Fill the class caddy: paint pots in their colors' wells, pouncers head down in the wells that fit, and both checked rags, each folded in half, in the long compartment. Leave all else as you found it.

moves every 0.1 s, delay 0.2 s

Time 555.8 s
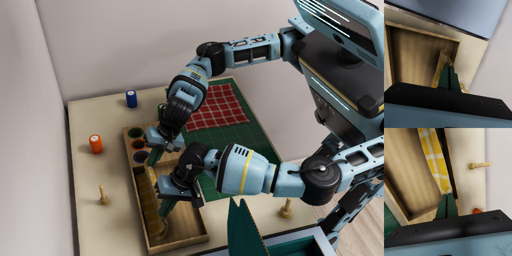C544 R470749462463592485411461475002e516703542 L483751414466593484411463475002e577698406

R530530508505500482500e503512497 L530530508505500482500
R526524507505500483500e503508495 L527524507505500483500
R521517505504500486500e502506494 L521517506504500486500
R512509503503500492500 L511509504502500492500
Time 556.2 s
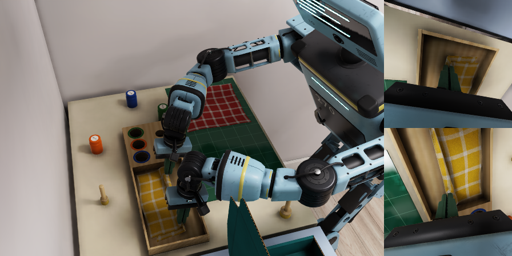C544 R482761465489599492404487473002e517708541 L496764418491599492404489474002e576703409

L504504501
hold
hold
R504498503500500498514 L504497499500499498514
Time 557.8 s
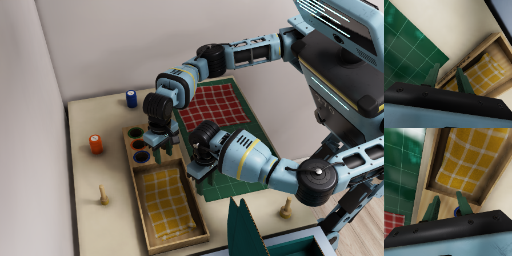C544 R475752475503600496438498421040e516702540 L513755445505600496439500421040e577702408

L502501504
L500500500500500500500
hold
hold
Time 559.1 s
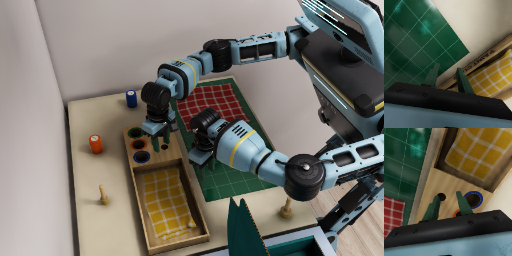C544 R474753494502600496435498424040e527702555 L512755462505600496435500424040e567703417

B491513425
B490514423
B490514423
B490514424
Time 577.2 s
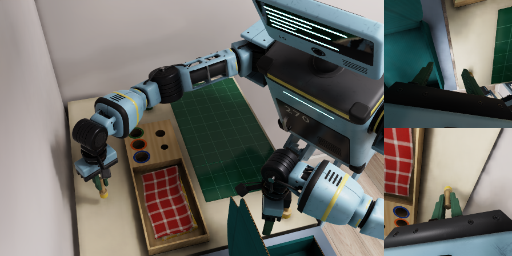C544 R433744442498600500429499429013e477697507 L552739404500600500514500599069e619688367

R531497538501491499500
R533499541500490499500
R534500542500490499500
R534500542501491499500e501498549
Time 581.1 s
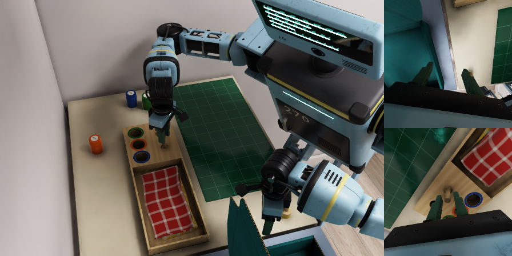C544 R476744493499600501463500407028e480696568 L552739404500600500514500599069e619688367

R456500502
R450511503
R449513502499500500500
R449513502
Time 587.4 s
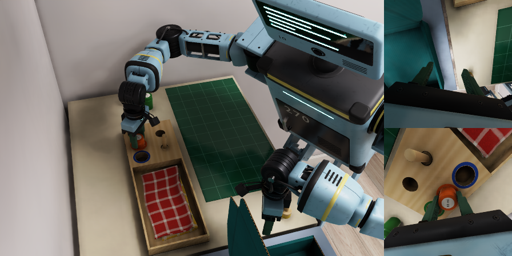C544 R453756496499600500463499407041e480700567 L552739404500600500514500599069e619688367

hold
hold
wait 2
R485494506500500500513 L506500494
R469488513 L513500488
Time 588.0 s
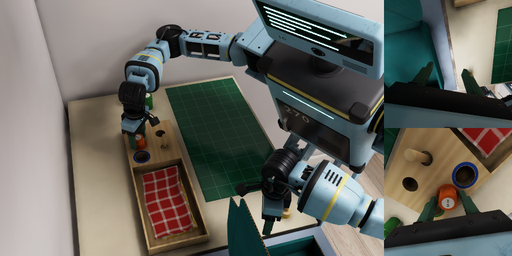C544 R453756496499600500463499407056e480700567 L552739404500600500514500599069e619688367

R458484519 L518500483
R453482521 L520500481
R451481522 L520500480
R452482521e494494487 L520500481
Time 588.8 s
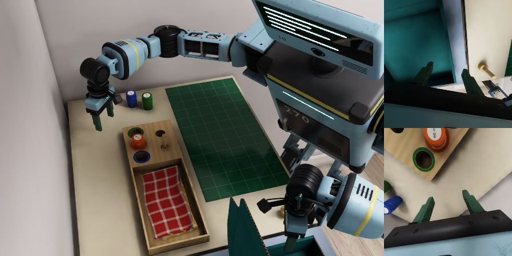C544 R418743511500600500463499407069e476696559 L566739390499600500514500599069e639689362

R489496505 L504500496
hold
hold
L500500500
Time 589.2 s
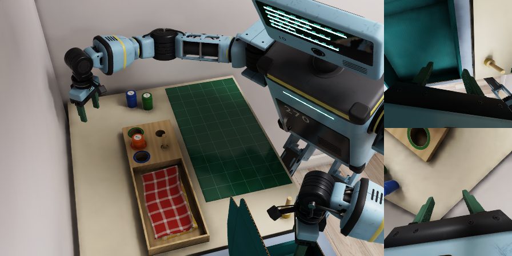C544 R410740515499600500463500407069e475695555 L569739387500600500514500599069e643689362

hold
B499504496
B497510488
B494516479
B492522472
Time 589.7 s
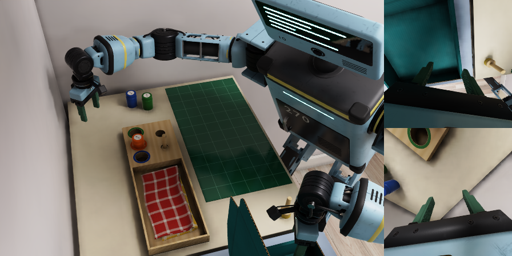C544 R412740517499600500462500408069e478695556 L569739387500600500516500599069e642689361

B491528466
B490532461
B490534459
R500499499 B489535458
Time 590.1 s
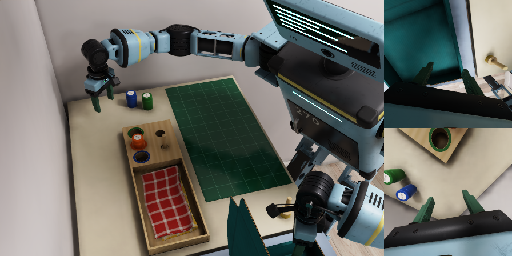C544 R425740531499600500453500412069e494695564 L569739386500600500525500597069e639689353

B489534458
B490532460
B492529464
B493524471
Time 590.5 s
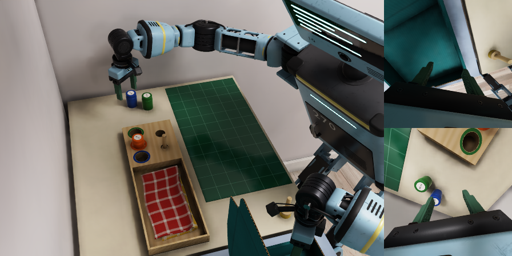C544 R444740547499600500442499418069e517695571 L568739385500600500537500593069e633689344

B494518478
B496511485
hold
hold
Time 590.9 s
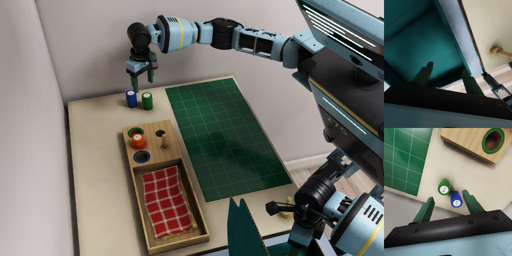C544 R455739555499600500437499423069e529695574 L568739384500600500544500590069e630689339

hold
hold
hold
hold
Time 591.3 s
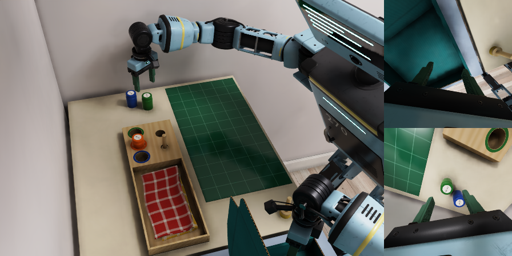C544 R455740555499600500436500423069e529695574 L567739385500600500544500590069e630689339

hold
R501513500
R502526500
R502532501
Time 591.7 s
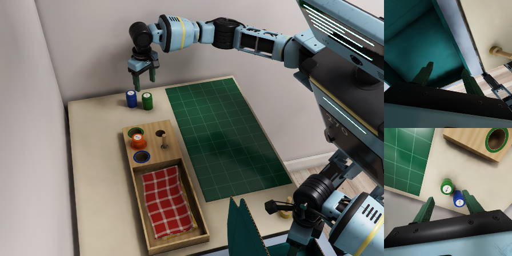C544 R455742555499600500436500423069e530696574 L568739385500600500544500590069e630689339

R501530501
R501526501
R500520500
R500512500
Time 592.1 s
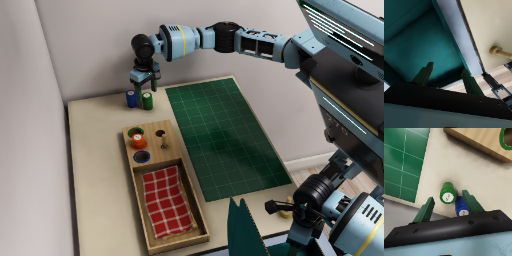C544 R456754556499600500437500423069e531700575 L568739385500600500544500590069e630689339

hold
hold
R500499500500500500460
R500500500500500500460
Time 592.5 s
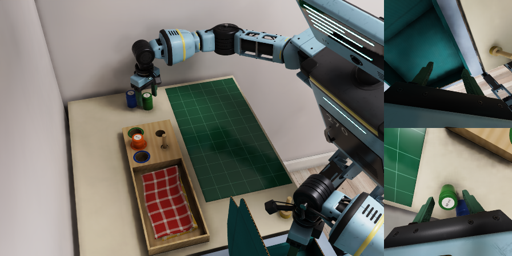C544 R456757556499600500437500423069e531701574 L568739385500600500544500590069e630689339

R500500500500500500460
R500500500500500500460
R500500500500500500490
R500500500500500500490
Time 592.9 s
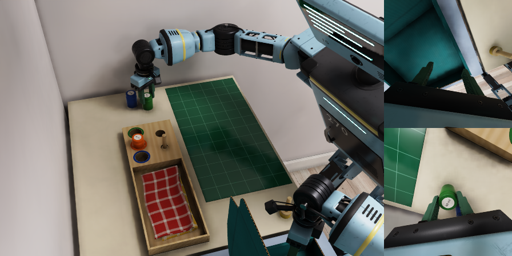C544 R456757556499600500437500423041e531701574 L568739385500600500544500590069e630689339

R500500500500500500490
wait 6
R500483499
R499467496
R497464483
R496472467
R494484454e485494476
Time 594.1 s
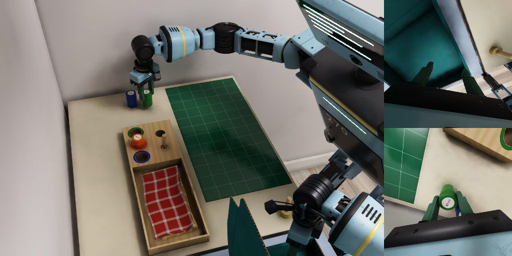C544 R456749554499600500436499423041e530698573 L568739385500600500544500590069e630689339

R492494449
R492499447
R493500447
R492499448
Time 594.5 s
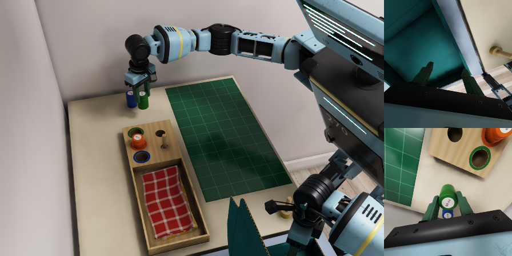C544 R453743535499600500436500423041e523697561 L568739385500600500544500590069e630689339

R493500451
R495508464
R497514479
R499511492
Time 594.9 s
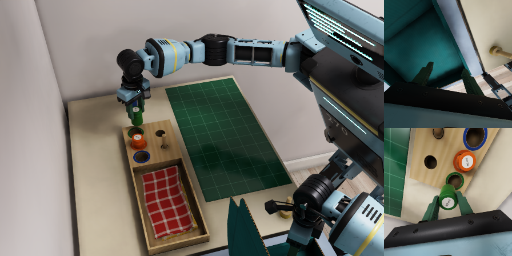C544 R450743513499600500436500423041e518698546 L568739385500600500544500590069e630689339

R500504498
R500501500
hold
hold
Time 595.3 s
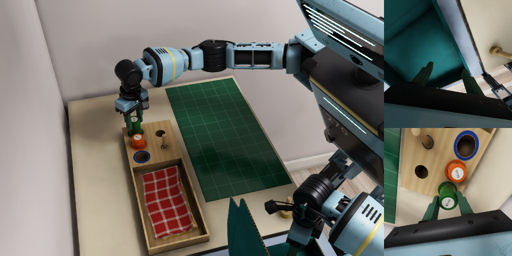C544 R449747510499600500436499423041e518699544 L568739385500600500544500590069e630689339

hold
R500501502
R500503503
R500505502
R499507501
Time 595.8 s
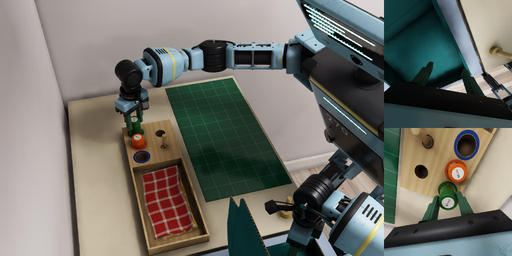C544 R449748510499600500436499423041e518699544 L568739385500600500544500590069e630689339

R499511500
R500514500
R501513500
R500510500
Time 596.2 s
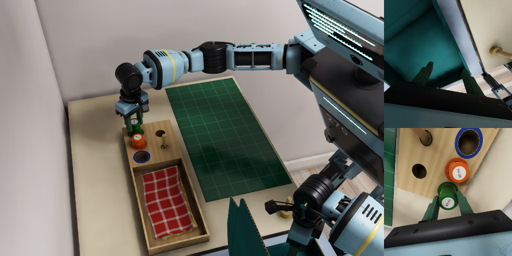C544 R449752510499600500437500423041e518701544 L568739385500600500544500590069e630689339

R500505500
hold
hold
R500500500500500500514
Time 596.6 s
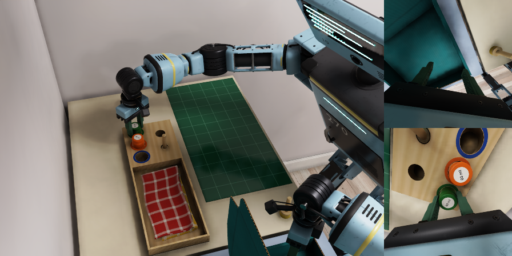C544 R449755510499600500436499423041e519703544 L568739385500600500544500590069e630689339

hold
hold
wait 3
R500483500e499490502
R499467503500501500500e498482503
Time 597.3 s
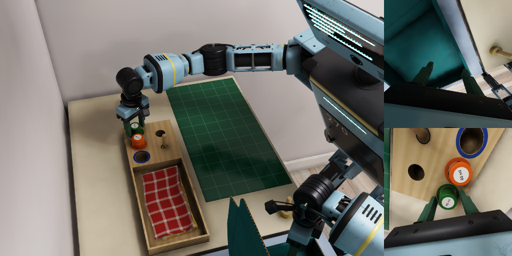C544 R449755510499600500436499423055e519703544 L568739385500600500544500590069e630689339

R495465518503505503500
R492476535507508505513
R489488548509511507500
R489497554510513508500
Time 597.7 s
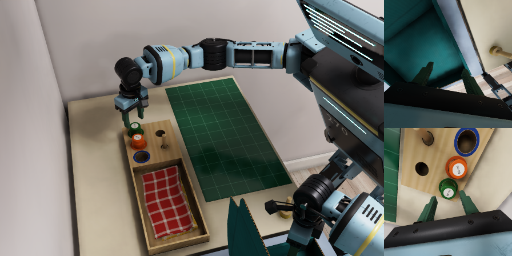C544 R448744516496600504433500426055e519696548 L568739385500600500544500590069e630689339

R489501556511514508500
R488502556511515508500
R488502556511515508500e506498514
R489503554511514508500e505497512
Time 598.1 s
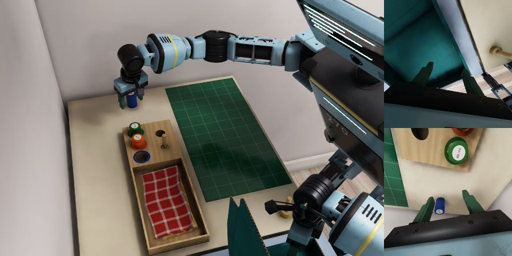C544 R443742538487597520420501440068e521696556 L568739385500600500544500590069e630689339

R492508541509510507500
R495513525505506504500
R498510511
R499504503
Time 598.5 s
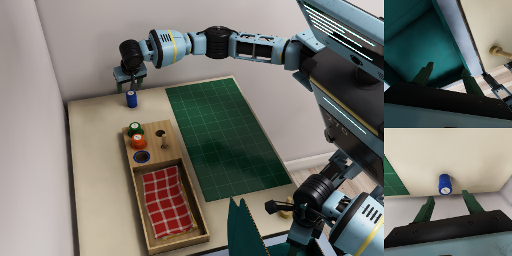C544 R439745558482592535410500456068e522696560 L568739385500600500544500590069e630689339

R500501500
hold
hold
hold
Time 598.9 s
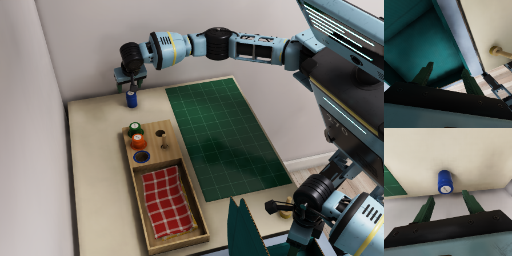C544 R439747560482591536410499457068e523697560 L568739385500600500544500590069e630689339

R501511500501500501500
R502523501
R501527501
R500521501
R500512500
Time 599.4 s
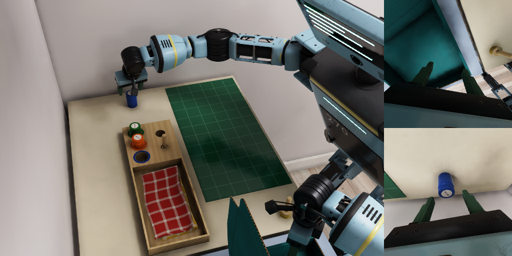C544 R439753560481591537410499457068e523700560 L568739385500600500544500590069e630689339

hold
R500500499
R500500499500500500460
R500500500500500500460
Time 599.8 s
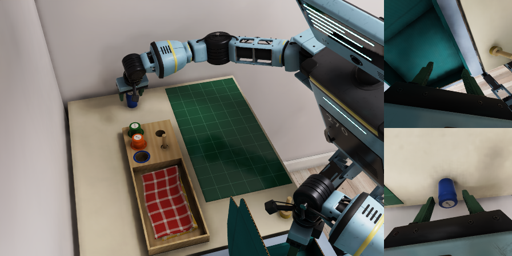C544 R439757561481591537410499457068e523702560 L568739385500600500544500590069e630689339

R500500500500500500460
R500500500500500500460
R500500500500500500490
R500500500500500500490
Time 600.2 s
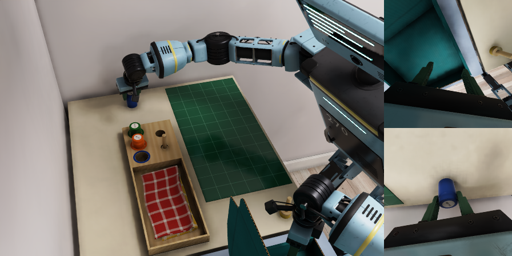C544 R439757560481591537410499457041e523702560 L568739385500600500544500590069e630689339

R500500500500500500490
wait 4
R500483500
R500466499
R500453499
R501451496e498478500
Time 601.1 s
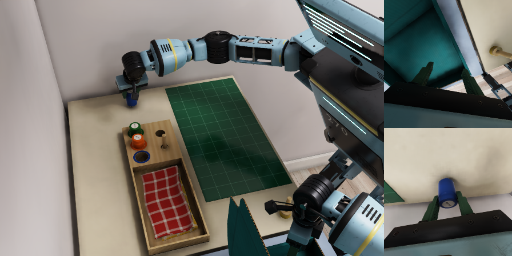C544 R439750560481591537410499457041e523699561 L567739385500600500544500590069e630689339

R504460481
R508474464501499500500
R510488453501498500500
R511496450
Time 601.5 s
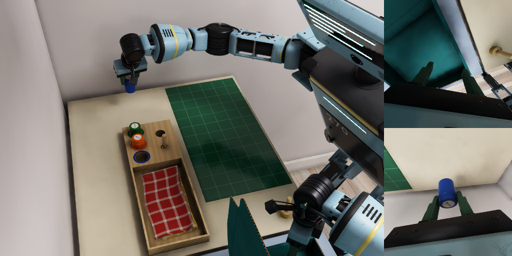C544 R441734552481591537410499456041e522692560 L568739385500600500544500590069e630689339

R512500448500499499500
R512501448500498499500e493500479
R512501448e493498477
R512500448499498500500
